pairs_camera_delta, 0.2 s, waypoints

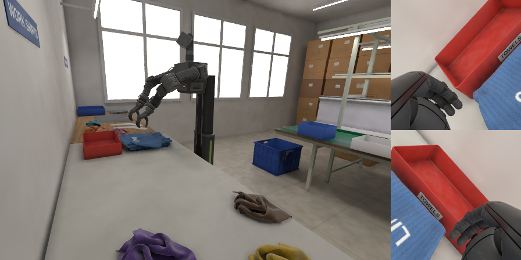R -519 -90 1623, -2 97 24, -78 13 -61, 35, tips 13 16 104, 18 63 105, 3 63 105, -11 63 102, -23 65 92. L -388 -29 1395, -2 97 24, 92 -8 38, 35, tips 12 -15 105, 18 -63 105, 3 -63 106, -11 -64 103, -23 -65 92. Base. Camera 514, 3 -97 -24

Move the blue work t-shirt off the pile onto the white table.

R: position x=-27 y=+27 z=-22 rotation rx=-0.1 ry=+4.7 rz=+1.8 grip=+1 thumb thumb_x=+1 thumb_y=+0 thumb_z=+0 index index_x=+0 index_y=+0 index_z=+0 middle middle_x=+0 middle_y=-1 middle_z=+0 ring ring_x=+0 ring_y=+0 ring_z=+0 little little_x=+0 little_y=+1 little_z=+0 | L: position x=-38 y=+20 z=+2 rotation rx=-0.3 ry=-3.5 rz=-0.6 grip=+1 thumb thumb_x=+0 thumb_y=+1 thumb_z=+0 index index_x=+0 index_y=+1 index_z=+0 middle middle_x=+0 middle_y=+0 middle_z=+0 ring ring_x=+0 ring_y=+0 ring_z=+0 little little_x=+0 little_y=+0 little_z=+0 | base forward=+0 left=+0 turn_left=+0.0
